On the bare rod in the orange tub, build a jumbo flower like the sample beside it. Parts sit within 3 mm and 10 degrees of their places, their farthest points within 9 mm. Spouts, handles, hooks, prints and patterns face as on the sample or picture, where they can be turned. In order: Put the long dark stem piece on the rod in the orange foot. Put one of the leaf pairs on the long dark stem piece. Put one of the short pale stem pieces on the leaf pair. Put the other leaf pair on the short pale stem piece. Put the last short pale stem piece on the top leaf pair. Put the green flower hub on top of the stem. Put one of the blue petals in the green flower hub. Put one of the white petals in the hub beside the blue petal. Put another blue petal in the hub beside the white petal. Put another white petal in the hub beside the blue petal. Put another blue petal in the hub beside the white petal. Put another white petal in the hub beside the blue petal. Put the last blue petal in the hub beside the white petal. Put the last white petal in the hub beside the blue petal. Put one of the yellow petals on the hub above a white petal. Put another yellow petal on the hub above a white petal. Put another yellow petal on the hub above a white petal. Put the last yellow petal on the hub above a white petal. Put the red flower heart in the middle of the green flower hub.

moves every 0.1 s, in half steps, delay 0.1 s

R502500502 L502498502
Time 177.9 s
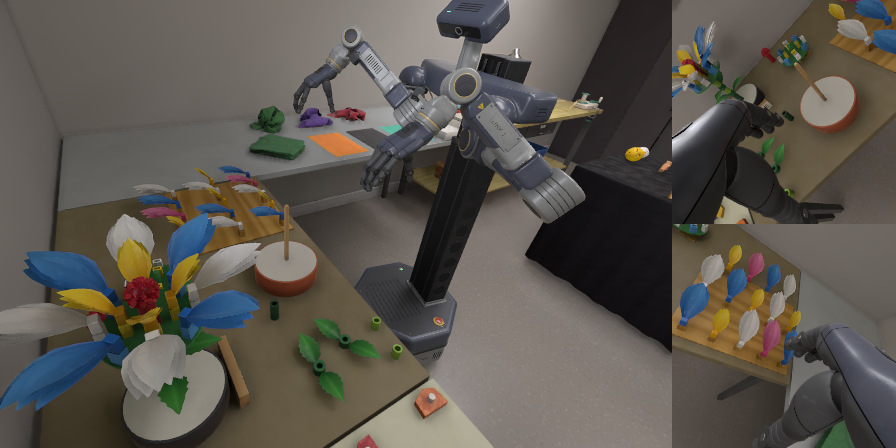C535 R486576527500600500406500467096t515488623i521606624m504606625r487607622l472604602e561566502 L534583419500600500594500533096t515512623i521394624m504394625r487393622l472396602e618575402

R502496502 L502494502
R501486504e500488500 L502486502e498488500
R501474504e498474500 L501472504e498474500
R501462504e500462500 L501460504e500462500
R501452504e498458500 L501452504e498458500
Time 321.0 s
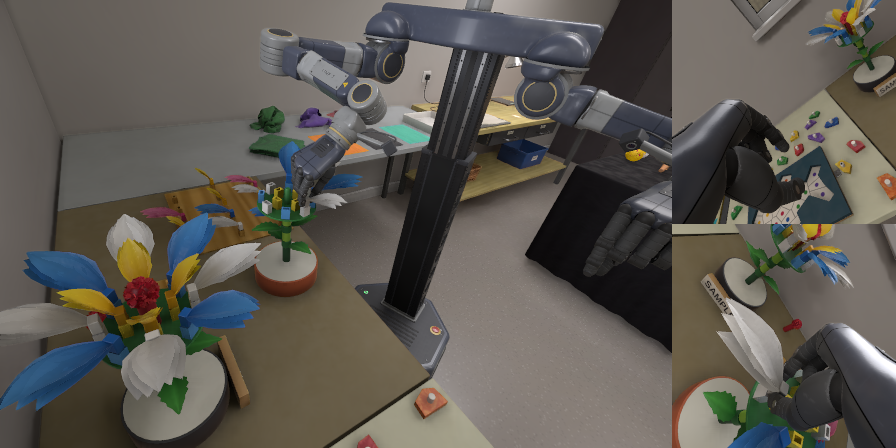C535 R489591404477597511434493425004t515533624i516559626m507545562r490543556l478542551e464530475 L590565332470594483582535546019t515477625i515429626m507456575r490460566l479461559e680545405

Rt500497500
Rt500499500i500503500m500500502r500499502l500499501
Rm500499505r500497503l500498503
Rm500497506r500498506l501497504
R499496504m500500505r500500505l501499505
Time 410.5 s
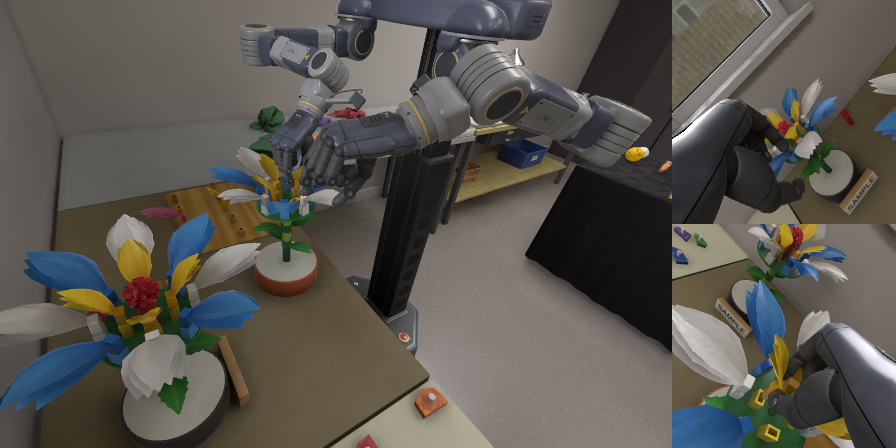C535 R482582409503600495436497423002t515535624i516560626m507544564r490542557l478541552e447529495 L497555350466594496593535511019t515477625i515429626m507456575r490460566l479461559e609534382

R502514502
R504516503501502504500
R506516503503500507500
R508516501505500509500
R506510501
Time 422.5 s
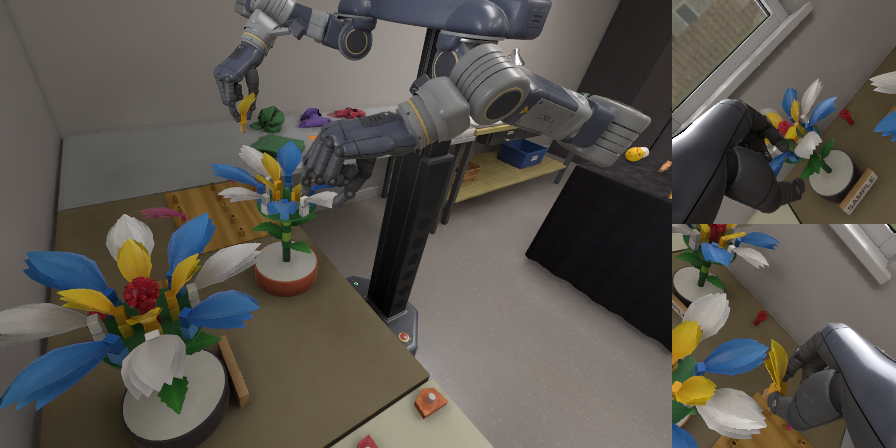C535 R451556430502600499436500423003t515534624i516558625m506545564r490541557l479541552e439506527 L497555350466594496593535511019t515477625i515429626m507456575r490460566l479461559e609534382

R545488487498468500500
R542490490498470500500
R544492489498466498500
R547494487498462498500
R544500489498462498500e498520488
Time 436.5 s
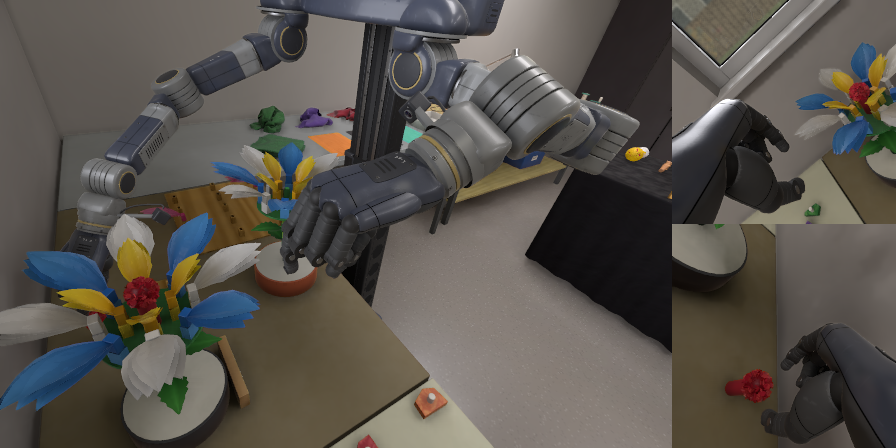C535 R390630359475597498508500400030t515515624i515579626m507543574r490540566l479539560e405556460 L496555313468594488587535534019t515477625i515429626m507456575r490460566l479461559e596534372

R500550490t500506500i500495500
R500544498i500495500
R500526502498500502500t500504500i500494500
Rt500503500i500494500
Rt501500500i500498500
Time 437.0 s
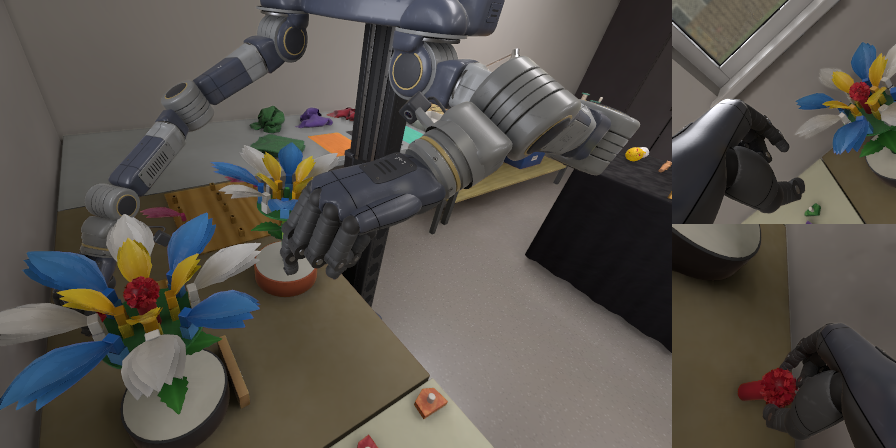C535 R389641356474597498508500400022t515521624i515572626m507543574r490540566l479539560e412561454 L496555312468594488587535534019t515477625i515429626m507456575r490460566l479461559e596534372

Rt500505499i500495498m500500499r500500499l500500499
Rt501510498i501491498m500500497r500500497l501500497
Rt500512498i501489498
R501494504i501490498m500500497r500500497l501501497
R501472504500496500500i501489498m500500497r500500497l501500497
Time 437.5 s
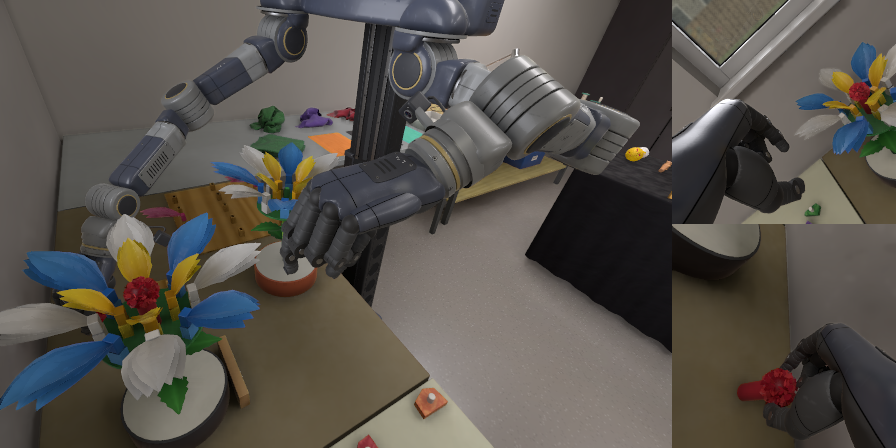C535 R389641356474597498508500400020t515522624i515571625m507543571r490540563l479539557e412561454 L496555313468594488587535534019t515477625i515429626m507456575r490460566l479461559e596534372

R499446504500492500500m500500497e474474512
R499418504500486500500m500500497r500500497l500500498e465464519
R501400504500480500500e464460521
R501390504500476498500t501510498m500500497r500501497l500501498e469458517
R501390504500476498500m500500497e474458512
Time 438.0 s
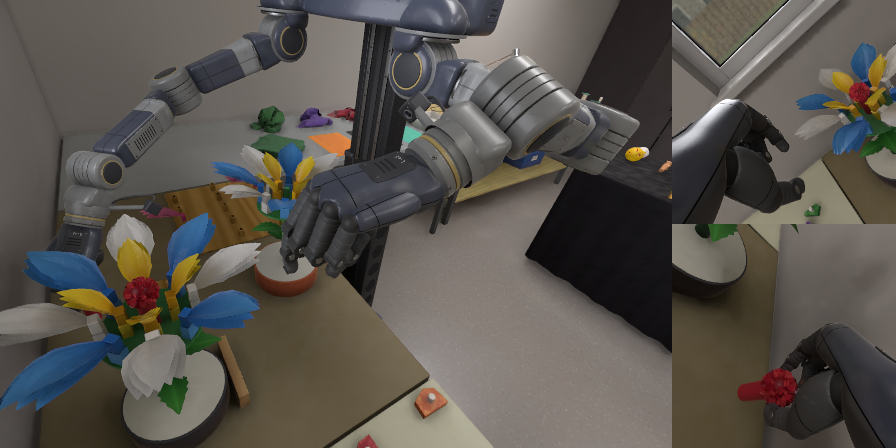C535 R389621356474596495520500402020t515522624i515571625m507543567r491540559l479539554e405554459 L496555313468594488587535534019t515477625i515429626m507456575r490460566l479461559e596534372

R501392504500476500500i502490498m500500497l500501498e478458509
R503392507500476500500m500501498r499501498e481456505
R506392515500474498500
R513394522500472498500
R521400536500472500500m500501499r500502499l500501500
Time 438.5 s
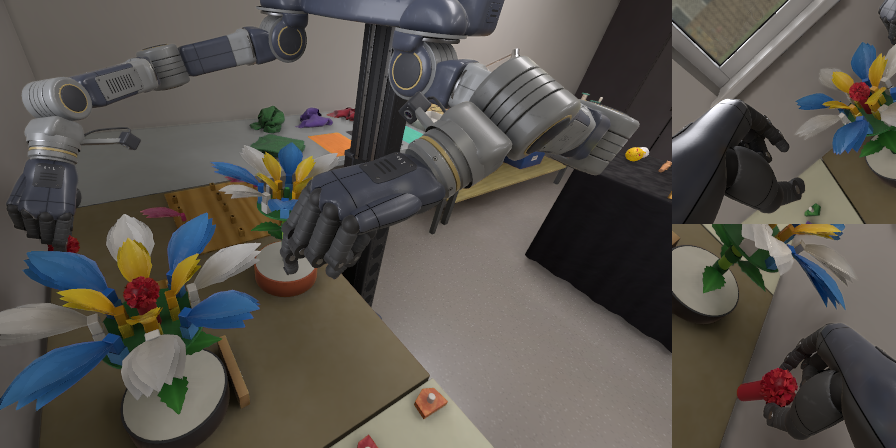C535 R390592358477597489543500410020t515522624i516571626m507544563r490542556l479541551e398542463 L496555312468594488587535534019t515477625i515429626m507456575r490460566l479461559e596534372

R529408549500472500500e480466527
R537420562502470498500e480470539
R543434572502470498500e481478544
R543454574500476498500
R542470569500480498500
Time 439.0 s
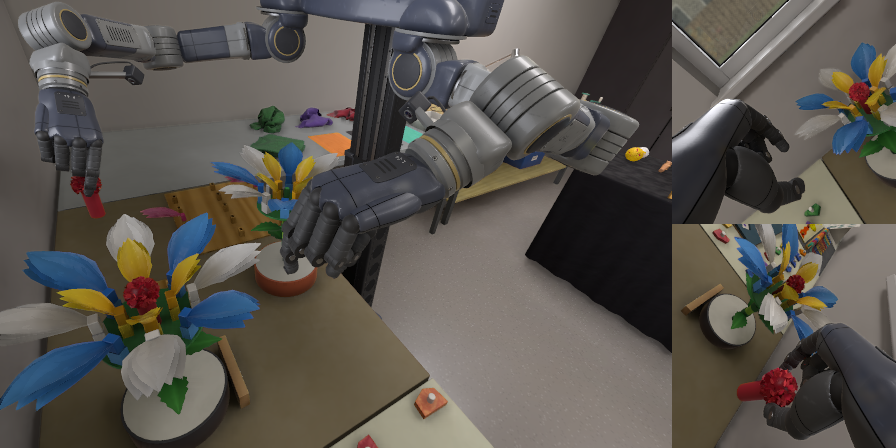C535 R400570373480597483566500425021t515522624i516571626m507545562r490543556l478541551e392534473 L496555313468594488587535534019t515477625i515429626m507456575r490460566l479461559e596535372

R537480559500484498500
R536486552502486500500e495502534
R547484560502482500500e494496538
R561480572500478498500e495500544
R573478574500476498500e498506538
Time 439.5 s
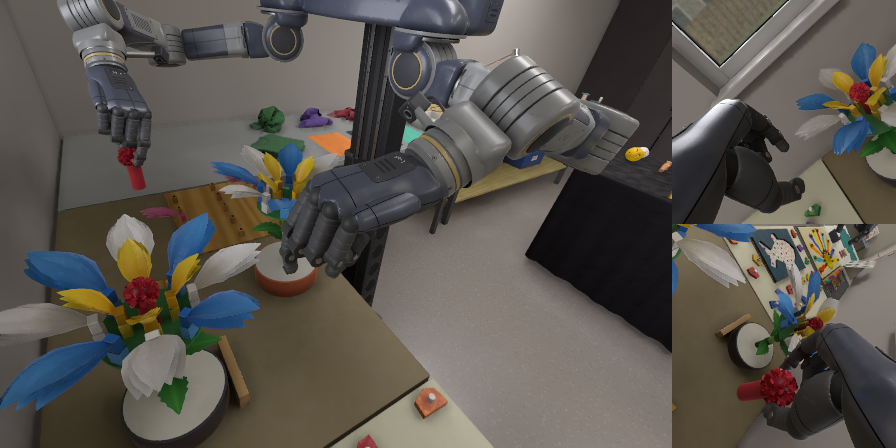C535 R412564389483597480578501438021t515522624i516571626m507545562r490543556l478542551e390534486 L496555313468594488588535534019t515477625i515429626m507456575r490460566l479461559e596534372

R580476569500474498500e498498528
R588476560502474500500
R591476551502476500500
R593476539500476498500
R590478532500478498500e500488476
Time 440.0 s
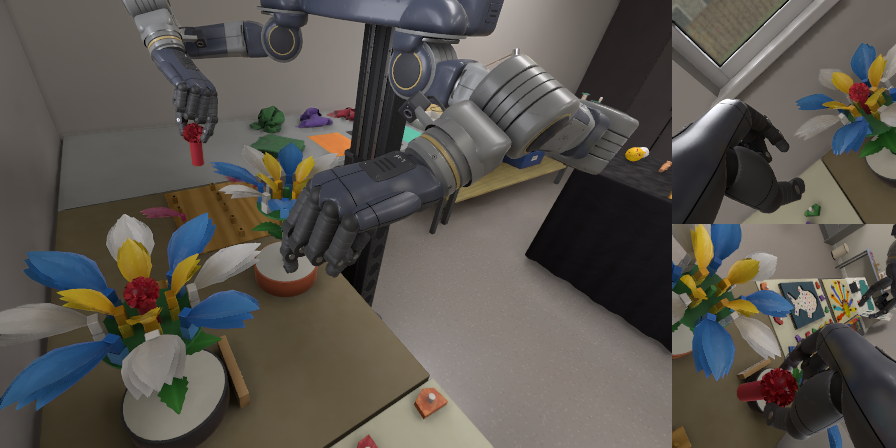C535 R436558405488597477591501458021t515522624i516571626m507545562r490543556l478542551e389534492 L496555313468594488587535534019t515477625i515429626m507456575r490460566l479461559e596535372

R573482524500482500500e500482474
R560486516500486498500
R567490515500484498500
R580494517500478500500
R590504518500472500500e512494439
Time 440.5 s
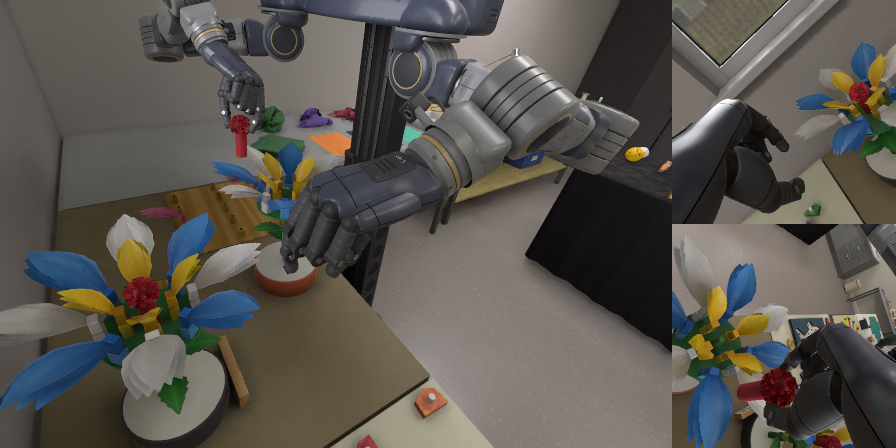C535 R459554410493597475597501477021t515522624i516571626m507545562r490543556l478541551e390530481 L496555313468594488588535534019t515477625i515429626m507456575r490460566l479461559e596534372

R592520519500470498500e516498440
R574542518500470498500
R548560514500472500500
R525564508500478500500
R509556506500484500500
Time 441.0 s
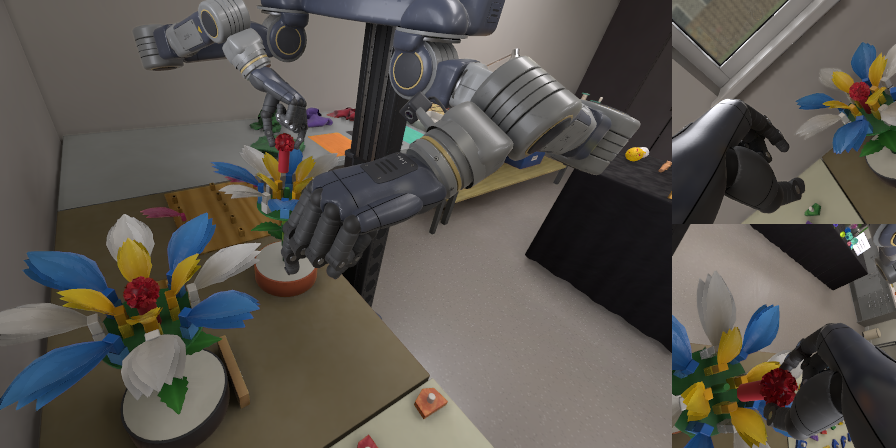C535 R476565413499597475600501502021t515522624i516571626m507545562r490543556l478542551e393534470 L496555313468594488587535534019t515477625i515429626m507456575r490460566l479461559e596534372

R501534504
hold
hold
hold
R499504506498500498500t502515497i501485496
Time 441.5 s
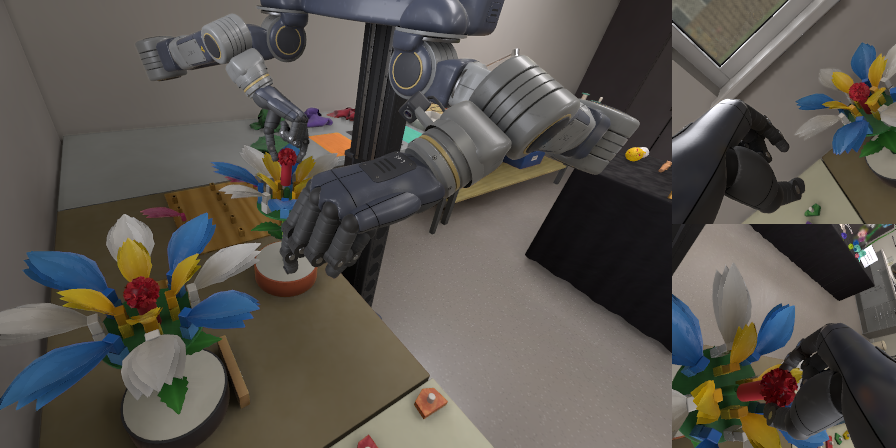C535 R477571413501597475600501507021t515522624i516571626m507545562r490543556l478542551e394539470 L496555313468594488588535534019t515477625i515429626m507456575r490460566l479461559e596534372

R501512508497500495500t502517496i501483496e498512516
R501514508499500496500t502518496e496512515
R499514508499500496500i502483496
R499514506
R497512504
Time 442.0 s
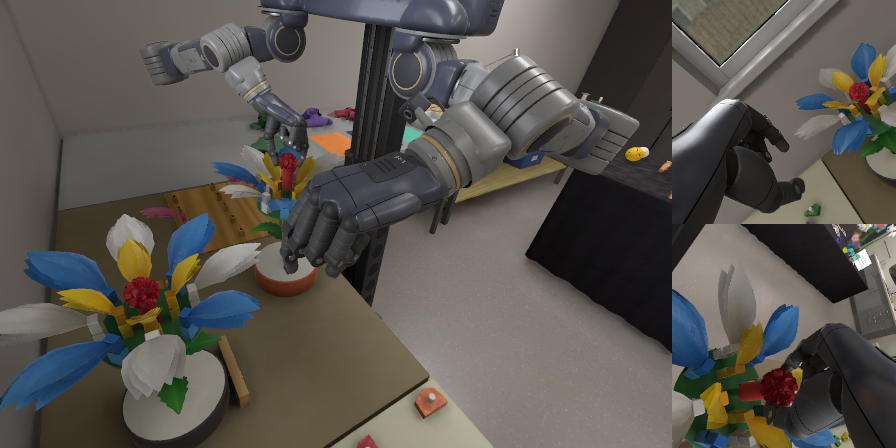C535 R477574414504596474600498507020t515523624i515571625m507545562r490543556l478542551e394542473 L496555313468594488587535534019t515477625i515429626m507456575r490460566l479461559e596534372

R496512501502500498500
R494514499503500496500
hold
hold
hold
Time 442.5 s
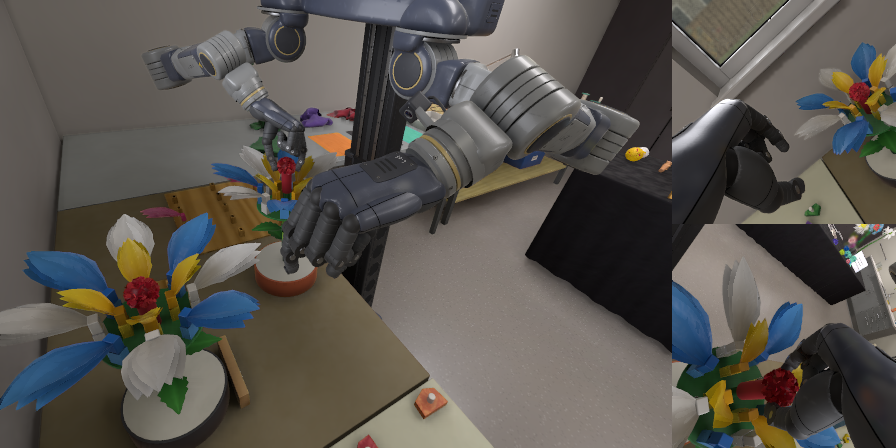C535 R476576414506597475600496507020t515523624i514571625m507545562r490543556l478542551e394545474 L496555313468594488587535534019t515477625i515429626m507456575r490460566l479461559e596534372

R500502502t501509498i501491498
R500498500504500501500t499500500i500499500
R500488500512498502500t500499500i500501500
R500476500519498505500t500498500i500503500
R500468500525500508500t500498500
R500470500525500508500
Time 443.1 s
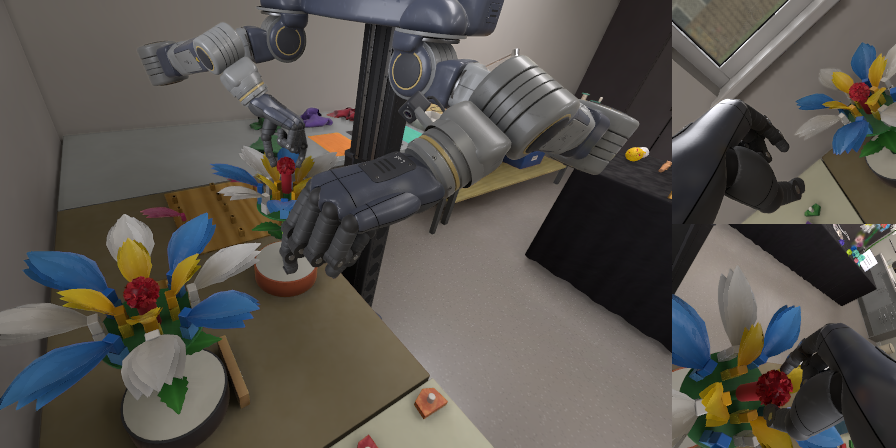C535 R476573414504599486600497507024t515521624i514573625m507545562r490543556l478542551e395541469 L496555313468594488587535534019t515477625i515429626m507456575r490460566l479461559e596534372

R502482502m500499505r500498504l500499502e506472475
R501494504504500503500i501500500m500498507r500499503l500498505
Rm500499508r500498507l500499504
Rt501504500i501495500m499500508r500498508l501499506
Rt501505500i500495500
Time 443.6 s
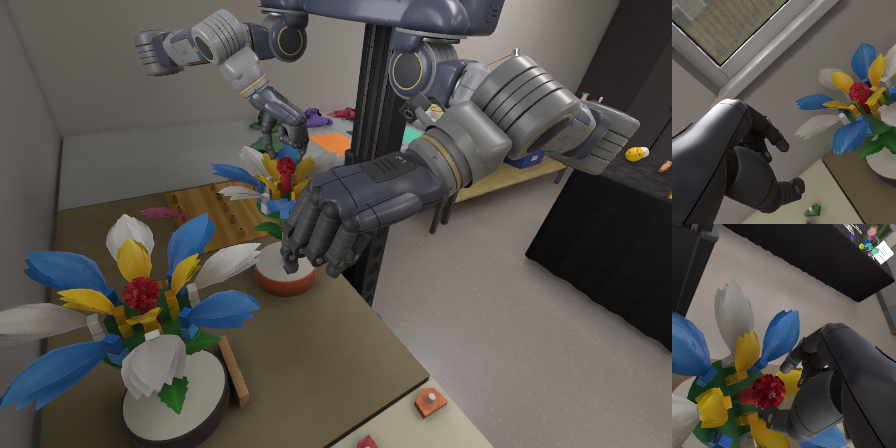C535 R476570414500600495600500507024t514519624i515574625m507543570r490541561l478540556e396535463 L496555313468594488587535534019t515477625i515429626m507456575r490460566l479461559e596534372

Ri500495500m500500503
Rt500504500i500495500
Rt500503500i500495500
Rt500504500i500496500
Rt500504500
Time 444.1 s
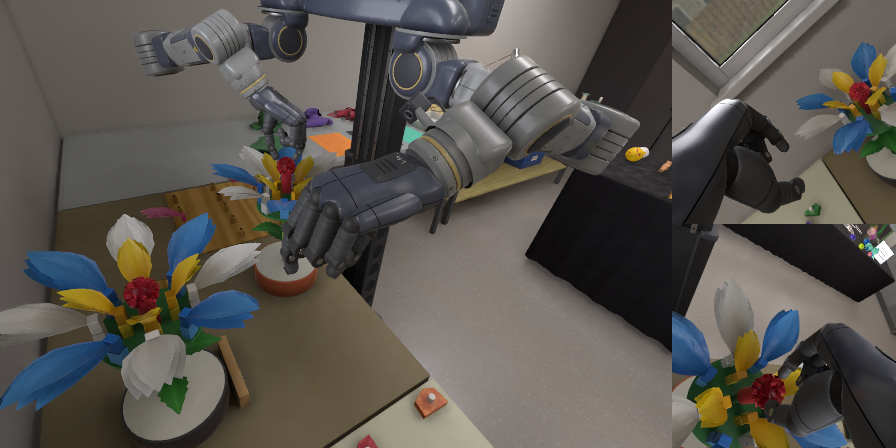C535 R476570414500600495600500507014t515526624i515566626m506543574r490540566l479539559e396535463 L496555313468594488587535534019t515477625i515429626m507456575r490460566l479461559e596534372

Rt500504499i500495499m500500499r500500499
Rt500502500i500499500m499500500
R499506504t500504499i500495499m500500499
R499512504t500500501i500502500m500500501
R499518506
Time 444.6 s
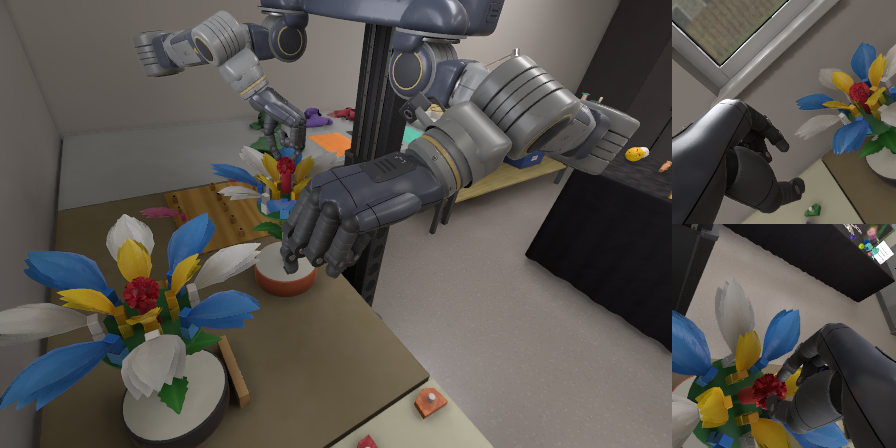C535 R476571414501600495600500507007t515530624i515562625m506543574r490540566l479539559e396535463 L496555313468594488587535534019t515477625i515429626m507456575r490460566l479461559e596534372

R497526508t500499501
R497532508i499502501
R497536506
R497536504t500499500
R497536504
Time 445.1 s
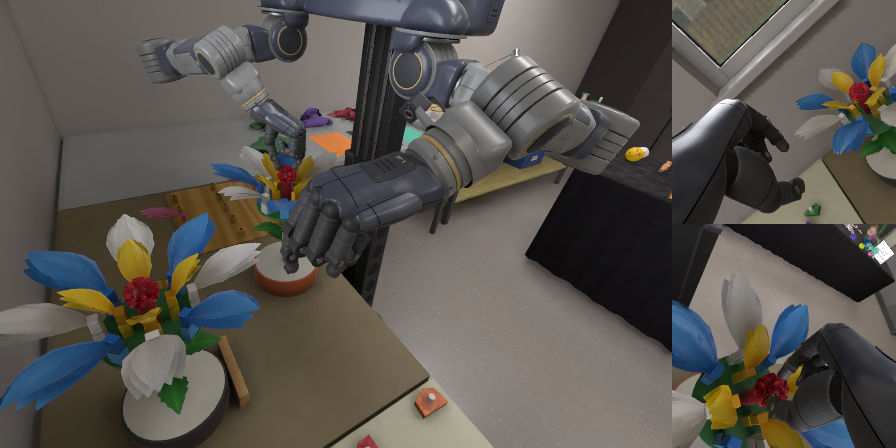C535 R476577414501600495600499507010t515529625i515565625m506543575r490540566l479539559e396539465 L496555313468594488587535534019t515477625i515429626m507456575r490460566l479461559e596534372

R497536504e499512508
R497534504
R495528503t500501499
Ri501496500m500500499
Rt500508498i501491498
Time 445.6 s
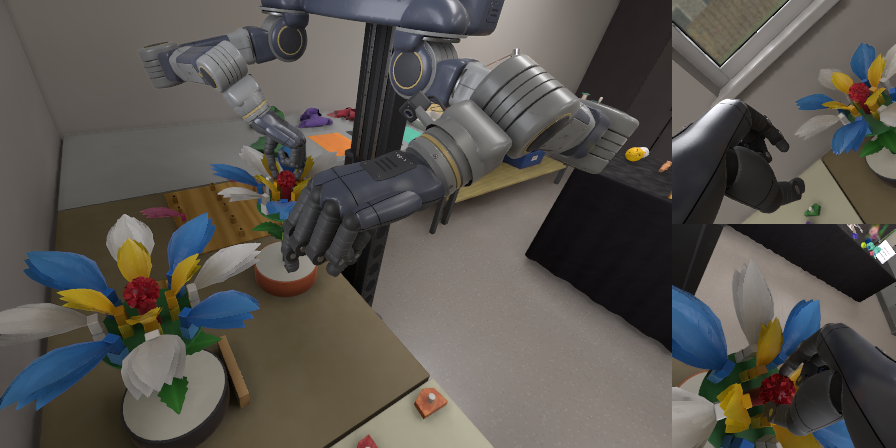C535 R476582415501600495600500507019t515523625i514571627m506543575r490540566l479539559e396542466 L496555313468594488587535534019t515477625i515429626m507456575r490460566l479461559e595534372

R498504500
R500492502t500503500i500497499
R502482502t500499500i500501500m500500501
R502476502t500498500i500502500
R502476502t500497500i500503500
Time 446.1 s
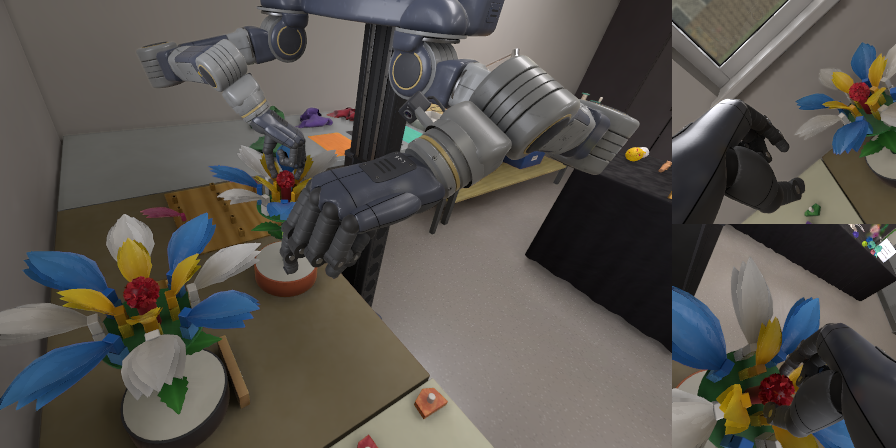C535 R476580414500600495600500507020t515523625i514572626m506543575r490540566l479539559e396542466 L496555313468594488587535534019t515477625i515429626m507456575r490460566l479461559e596534372

R501480504t500499500i500502500
R501482504t500501500i500499500
R501488504t500502500i500497500m500500499
Ri501497499
R500498502t500501500i501497499
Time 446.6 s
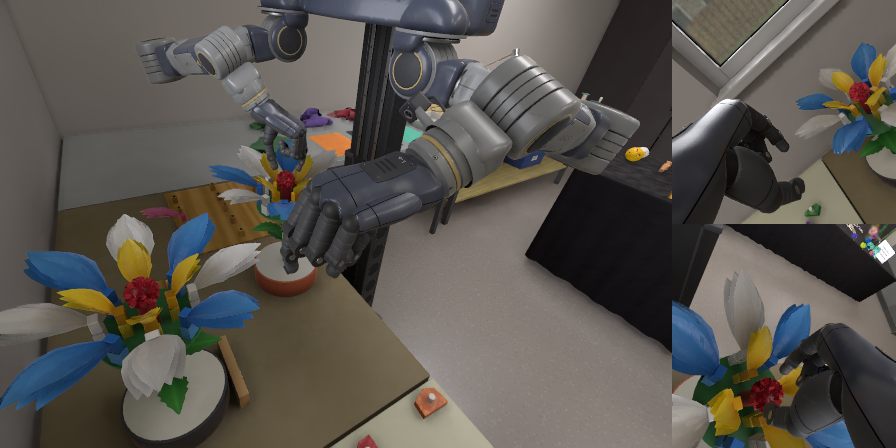C535 R476576414500600495600500507020t515523625i515572626m507543574r490540566l479539559e396539465 L496555313468594488587535534019t515477625i515429626m507456575r490460566l479461559e596534372

hold
Ri500499500
R499500504
Rt500497500i500505501m499500504
Rt499486502i502516502m499505523
Rt500474501i505528501m498528544 L499498504
Rt500471498i507528498m498551544
Rt501479497i506519497m499553526
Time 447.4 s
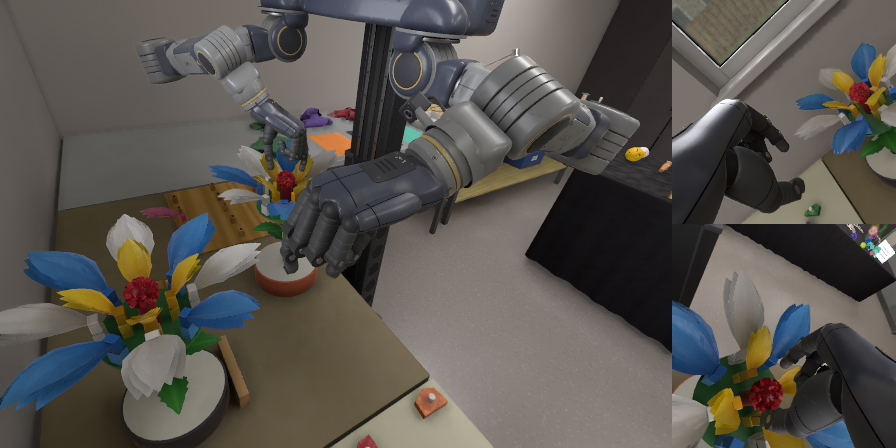C535 R476576414500600495600500507044t515509627i517587628m505549600r490540566l479539559e396539465 L496555313468594488587535534019t515477625i515429626m507456575r490460566l479461559e596534372

Rt500489497m503533507
Rm502518500
hold
R499502504498500500500t500501500i501501500m501503500
R500508502492502497500t500501500
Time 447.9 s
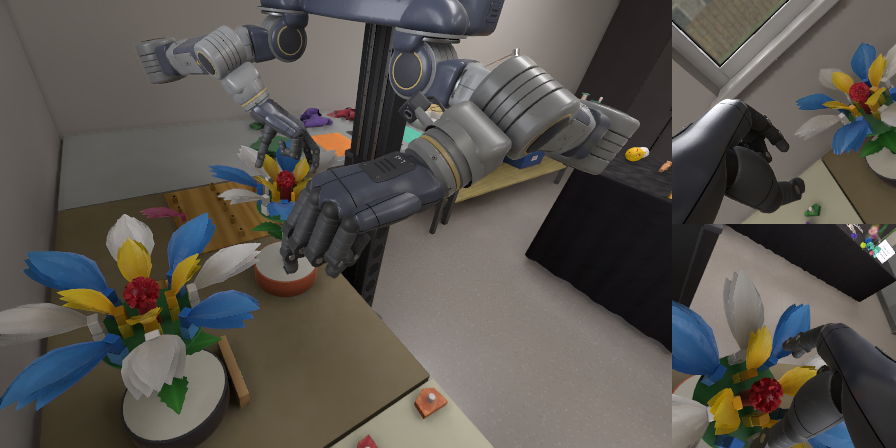C535 R476576414500600495600500507096t515488623i523604625m506605626r490540566l479539559e396539465 L496555313468594488587535534019t515477625i515429626m507456575r490460566l479461559e596534372

R500516500485504496500e492514527
R498526500482506497500
R498534502482506497500
R500534502
R500530502496500499500
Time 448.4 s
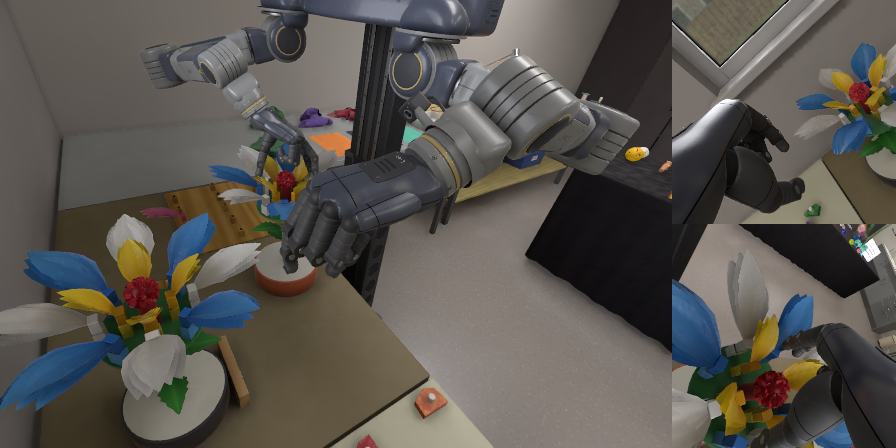C535 R476582413502598482600498503096t515490623i524605625m506605626r490540566l479539559e395544472 L496555313468594488587535534019t515477625i515429626m507456575r490460566l479461559e596534372

R500524502
R499518504
R499508506
R499506508500498500500
R499506506i500499501
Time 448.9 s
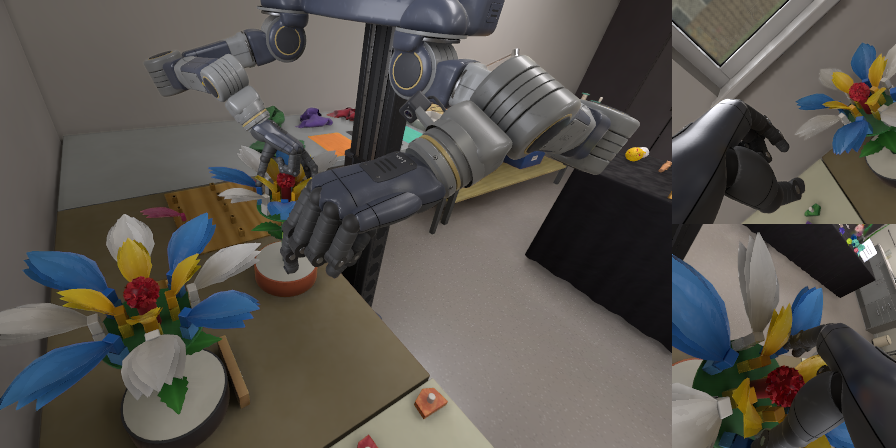C535 R476587413503598481600498503096t514489623i524606624m506605626r490540566l479539559e396548474 L496555313468594488587535534019t515477625i515429626m507456575r490460566l479461559e596534372

hold
R499500504t502501501i500498501
R501492504
R502482502502500500500
R502474502504500501500e498480486
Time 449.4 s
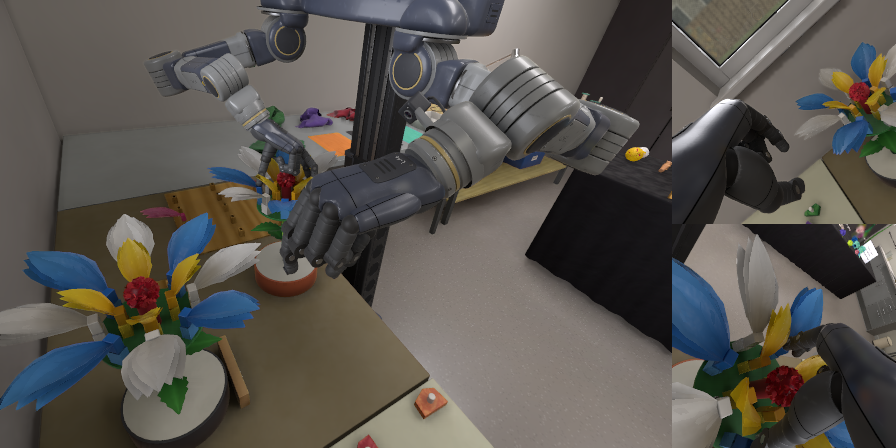C535 R476586414503598481600498504096t515489623i523604625m506605626r490540566l479539559e395547473 L496555313468594488587535534019t515477625i515429626m507456575r490460566l479461559e596534372

R499466504506500501500i500501500e496474485
R500460502506500499500e499474484
R500462502506498499500t499500500
R500466502506500501500
R500480502504500501500
